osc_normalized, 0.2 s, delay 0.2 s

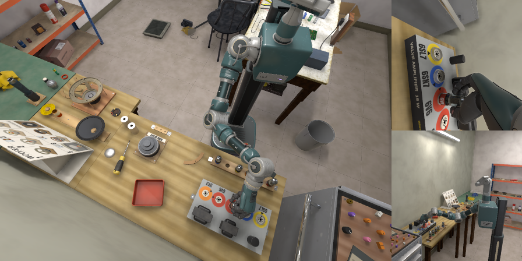R 697 -82 89, 21 -51 -83, 94 34 3, 26, tips 11 25 124, 24 68 126, 6 63 125, -10 43 56, -22 42 51. Base. Camera 765 -243 891, -43 -7 -90, -17 98 1

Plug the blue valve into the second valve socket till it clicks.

[-0.081, -0.032, 0.140, -0.023, 0.002, -0.014, 0.20, 0.001, -0.008, 0.007, 0.000, 0.019, 0.000, 0.000, 0.018, 0.006, 0.000, 0.000, 0.013, 0.002, -0.003, 0.009, 0.000, 0.000, 0.000]
